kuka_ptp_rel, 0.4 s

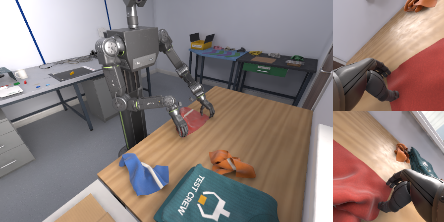R joints 6 5 -31 98 -18 -73 45, 476 -78 795, 0 0 -100, 98 -20 0, 46, tips 12 10 105, 18 69 105, 3 69 105, -11 70 102, -23 68 93. L joints 18 30 -43 98 5 -66 54, 505 169 794, 0 0 -100, -99 -12 0, 46, tips 12 -10 105, 17 -68 105, 3 -69 105, -10 -69 102, -23 -70 92. Torso joints 791. Base. Camera 886 -680 1412, -55 63 -54, 76 64 -3

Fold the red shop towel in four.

R: PTP_REL {A1 0.07, A2 0.00, A3 0.08, A4 -0.43, A5 0.07, A6 0.32, A7 0.02}
R: GRIP(45.0)
R: SET_thumb({thumb_x 0.0, thumb_y 1.7, thumb_z 0.0})
R: SET_index({index_x 0.0, index_y -1.6, index_z 0.3})
R: SET_middle({middle_x 0.0, middle_y -1.3, middle_z 0.0})
R: SET_ring({ring_x 0.0, ring_y -1.4, ring_z 0.0})
R: SET_little({little_x 0.2, little_y 1.4, little_z -0.2})
L: PTP_REL {A1 0.04, A2 -0.11, A3 0.00, A4 -0.44, A5 0.02, A6 0.30, A7 -0.08}
L: GRIP(44.9)
L: SET_index({index_x 0.0, index_y 1.0, index_z 0.0})
